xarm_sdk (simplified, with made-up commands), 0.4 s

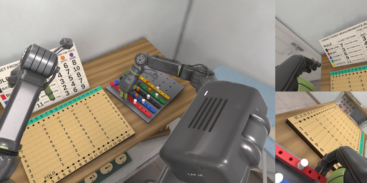R 436 -361 52, 0 -1 -100, 19 98 -1, 13, tips 16 33 124, 24 61 125, 6 61 125, -10 40 64, -22 39 58. L 556 2 430, 0 0 -100, -100 0 0, 96, tips 15 12 123, 21 -106 124, 4 -106 125, -13 -107 122, -28 -104 102. Base. Camera 107 201 988, 26 -53 -81, -85 -52 7
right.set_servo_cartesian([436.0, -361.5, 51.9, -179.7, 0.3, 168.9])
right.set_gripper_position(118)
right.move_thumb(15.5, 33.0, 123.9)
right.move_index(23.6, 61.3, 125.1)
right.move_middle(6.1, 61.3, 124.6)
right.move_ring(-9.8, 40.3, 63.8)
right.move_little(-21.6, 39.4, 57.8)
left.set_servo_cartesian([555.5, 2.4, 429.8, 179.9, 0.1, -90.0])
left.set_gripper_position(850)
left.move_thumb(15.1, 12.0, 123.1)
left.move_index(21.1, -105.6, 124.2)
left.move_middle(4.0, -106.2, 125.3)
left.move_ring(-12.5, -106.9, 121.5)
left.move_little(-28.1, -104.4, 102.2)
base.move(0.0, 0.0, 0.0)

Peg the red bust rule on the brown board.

right.set_servo_cartesian([436.6, -361.1, 62.5, -179.7, 0.3, 168.8])
right.set_gripper_position(0)
right.move_thumb(17.2, 49.3, 118.4)
right.move_index(22.5, 52.3, 122.1)
right.move_middle(5.4, 52.5, 121.7)
right.move_ring(-9.7, 40.2, 59.7)
right.move_little(-20.3, 39.9, 55.1)
left.set_servo_cartesian([555.3, 2.5, 430.0, 179.9, 0.1, -90.0])
base.move(0.0, 0.1, 0.0)
